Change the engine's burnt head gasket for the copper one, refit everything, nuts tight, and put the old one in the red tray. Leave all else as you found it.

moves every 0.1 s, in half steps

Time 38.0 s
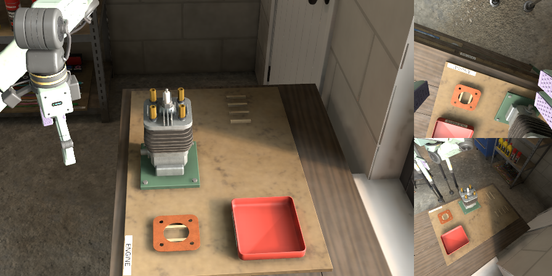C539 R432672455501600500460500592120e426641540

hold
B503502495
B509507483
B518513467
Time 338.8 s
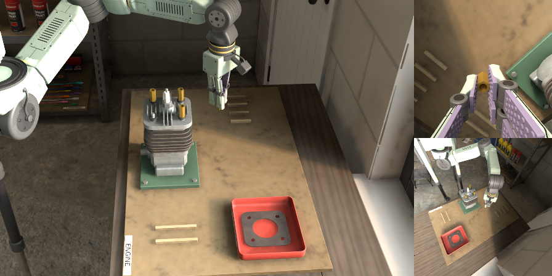C539 R512706544501600500440501420012e428655576

R496384496500402502500e506462478
R488386490500400502500e500454474
R478400480500398502500e494460478
R466414468500394500500e490468486
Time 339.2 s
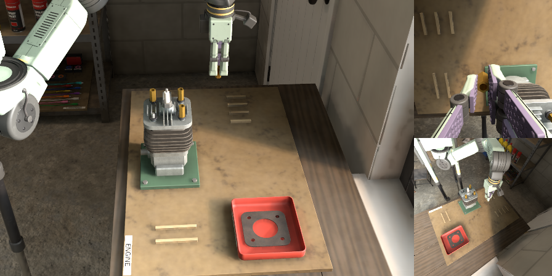C539 R510681542500600500512500401012e428646571

R449436457500394502500e478472494
R431456445500396502500e458460494
R421478435500402502500e456474503
R415492427500404502500e470502514
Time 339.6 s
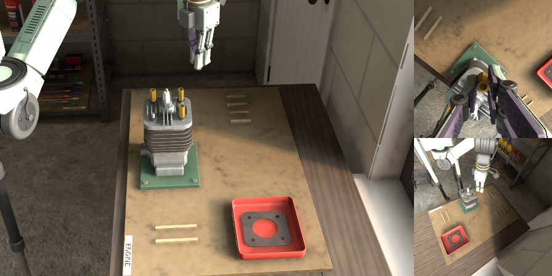C539 R496670530501600501579500438012e420639570

R415500427498410502500e482514518
R415504429498412502500e490516516
R419508433498412502500e492510510
R435520447498418502500e496512510
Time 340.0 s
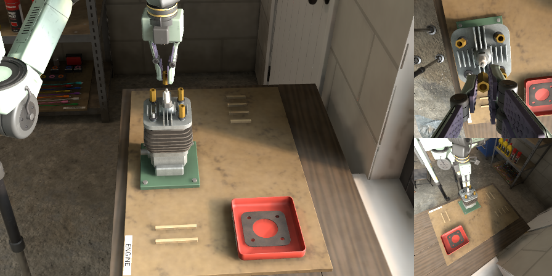C539 R477671514501600501600499502012e416641573

R456536463498436502500e496514510
R480554482498466502500e498520512
R496560494
R500552500
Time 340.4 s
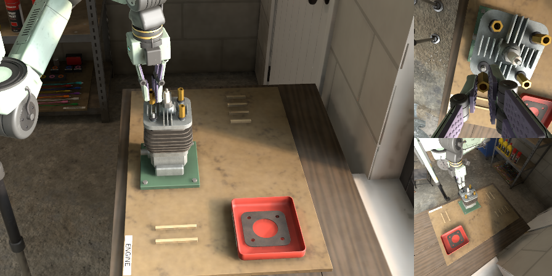C539 R472682509500600501595500532012e416645576

R500534500
R500516500
hold
hold
hold
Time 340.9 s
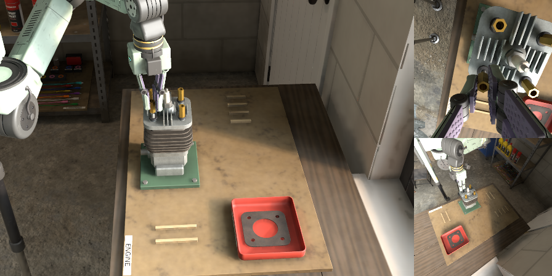C539 R471686509500600500595499532012e415647577

R500502500
R502506500
R502508500
R500508500498500500500
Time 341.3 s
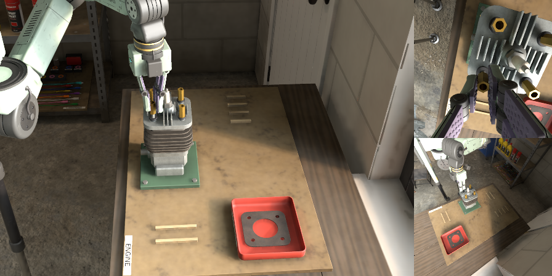C539 R472687509500600500595500532012e416647577

R500508500
R500508500
R500506500
hold
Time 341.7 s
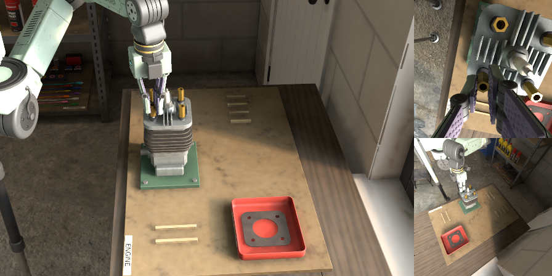C539 R472689509500600500595500532012e415648578

R500500500
hold
R500498500500504502500
R500500500500538500500
R500500500500580500500e538550512
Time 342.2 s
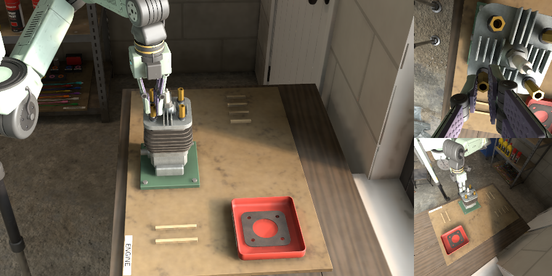C539 R472689509500600500598500520012e417650578

R500500500500602500500e540550510
R500500500500610500500e522530506
R500500500498612498500e506512502
R500498500498610498500e498500500
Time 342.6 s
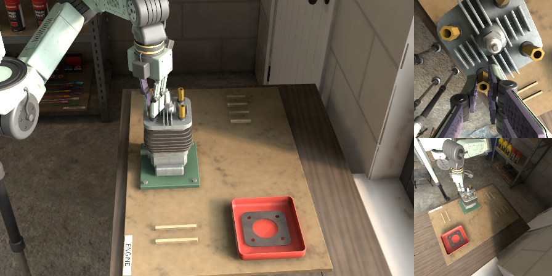C539 R472689509500600500582500443012e423657579

R500498500500610498500e502502500
R500498500500610498500e506506500
R500498500498608498500e502504500
R500498500498610498500e498500500
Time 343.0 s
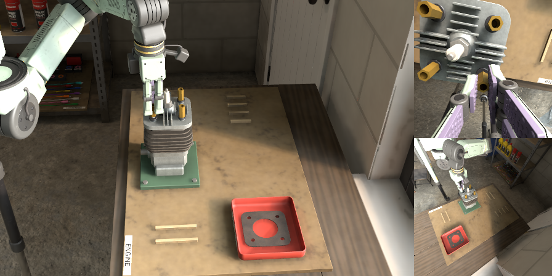C539 R472689509500600500514500401012e423658579

R500498500498610498500e494492498
R500498500500610498500e498494498
R500498500500610498500e504504500
R500498500498610500500e504506500
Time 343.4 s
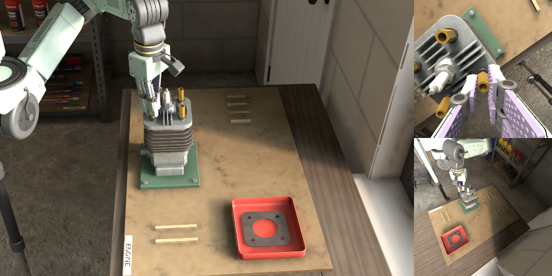C539 R472689509500600500436500423012e423657580

R500498500498612500500e500498498
R500498498500612498500e494490498
R500498500500608498500e498494498
R500498500498608500500e504504500
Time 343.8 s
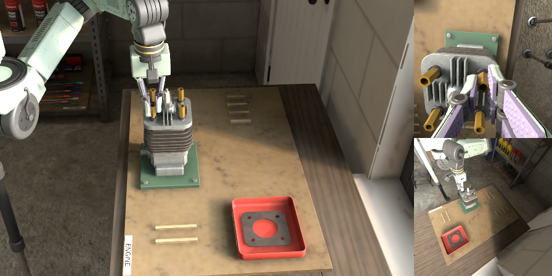C539 R472689509500600500400500496012e422657579

R500498500498610500500e504504500
R498498500500610500500e500500500
R498498500500610498500e502502498
R498498500500608498500e498496498
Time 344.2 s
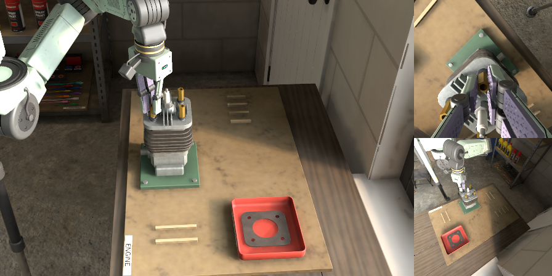C539 R472689509500600500430500571011e423658580

R500498500500610500500e498496500
R500498500500608500500e500498500
R500498500500610498500e498498500
R500498500500610498500e508512502
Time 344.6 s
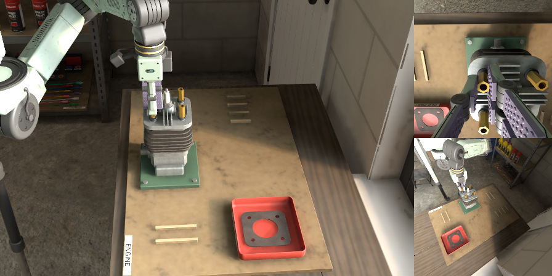C539 R472689509500600500505500600011e423657579

R500498500500610498500e508512502
R500498500498608500500e518524502
R500498500498572500500
R500498500500528500500
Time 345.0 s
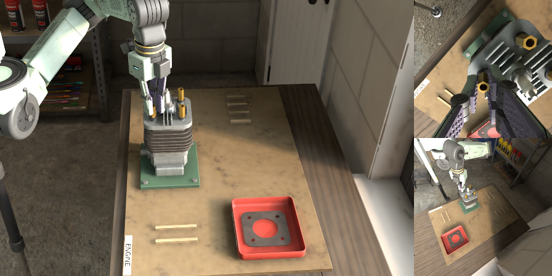C539 R472689509500600500570501572011e426662580

hold
hold
R500498500500496500510
R500498500500484500508
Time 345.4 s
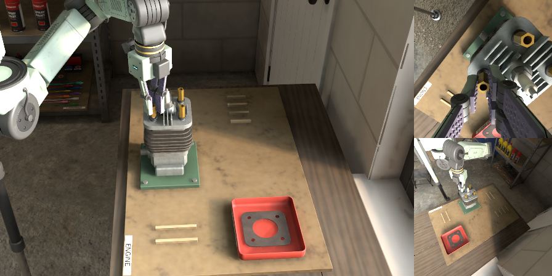C539 R472689509499600500571500570011e427662580

R500498500500446500500
R500498500500408500500e456444497
R500500500500388500500
R500500500500386500500
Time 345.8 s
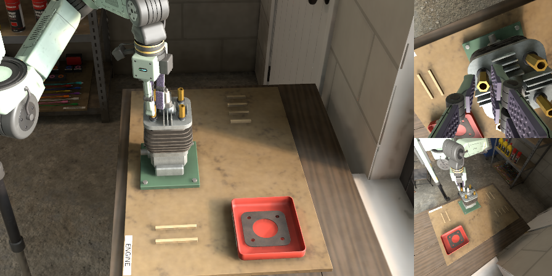C539 R472689509500600500519500598019e419652579

R500500500500388502500e476468492
R500500500500386502500e494492498
R500500500500384500500e500504502
R500500502500384500500e502506502
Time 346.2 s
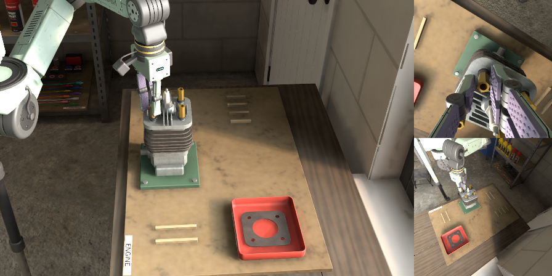C539 R472689509500600500437500577019e416648577

R500500502500388500500e504506502
R500500500500388502500e504504502
R500500498500386502500e502502500
R500500500500386500500e500502500
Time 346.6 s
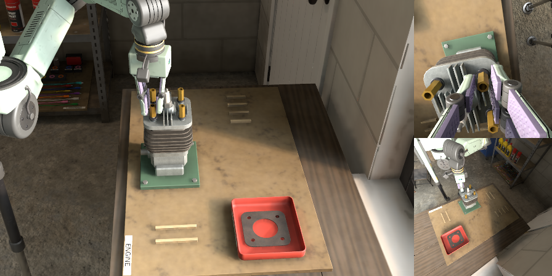C539 R472689509500600500401500514019e417649578

R500500500500384500500e498498500
R500500500500386502500e498496498
R500500500500386502500e498496498
R500500500500386502500e500498498
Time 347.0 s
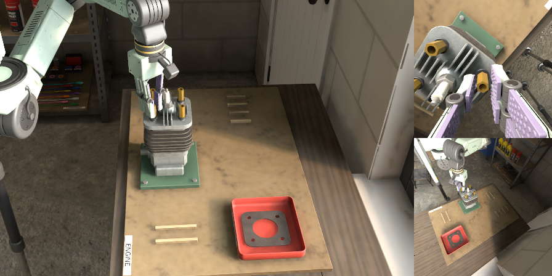C539 R472689509500600499425499434019e416648578

R500498500502386500500e500500500
R500500500502386500500e500500500
R500500500500384502500e498498500
R500500500500386502500e498500502
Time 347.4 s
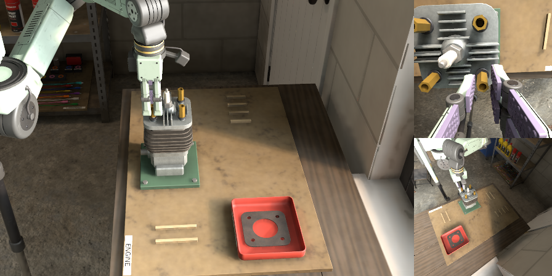C539 R472689509500600500513500401019e416648577

R500500500500386500500e502502500
R500500500500386500500e502504502
R500500500500386502500e504504502
R500500500500394502500e502502500
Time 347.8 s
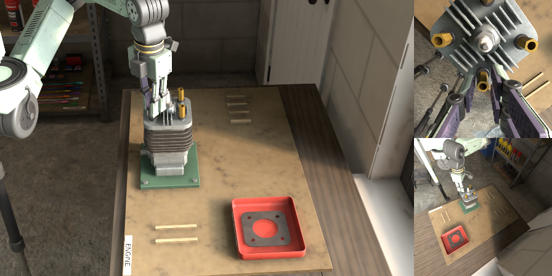C539 R472689509500600499578500438019e416648578

R500500500500436500500e500502500
R500500500500478500500
hold
R500500500
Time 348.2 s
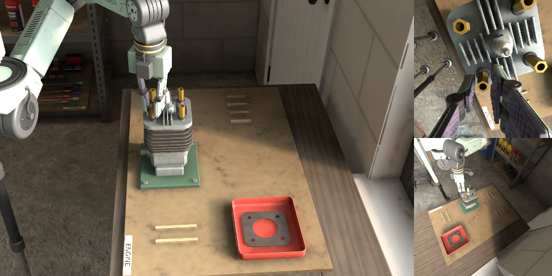C539 R472689509500600499596500473019e416649578

R500500500500500500481
R500500500502504500500
R500500500502516500500
R500500500500552500500
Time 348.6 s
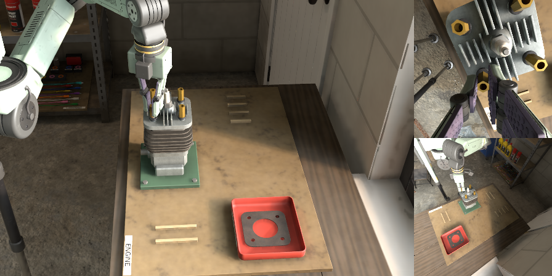C539 R472689509500600500595500468012e417649578

R500500500498592500500
R500500500498612500500e534546508
R500500500500612498500e512516502
R500500500500614498500e500502500
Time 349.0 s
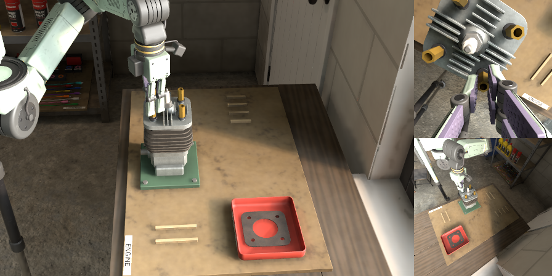C539 R472689509499600500555500417011e423657579

R500500500500616500500e500500500
R500500500498614500500e502504500
R500500500498614500500e500504502
R500500500498614500500e498498500
